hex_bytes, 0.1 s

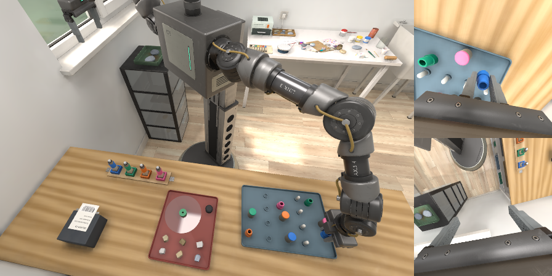R -466 294 784, -6 100 7, -23 5 -97, 110. L 437 779 157, 0 100 0, -4 0 -100, 27. Base. Camera 1646, -1 78 63, 100 2 0

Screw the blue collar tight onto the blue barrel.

8008008008008008000007587D979E7F97F27E1FF8800800800
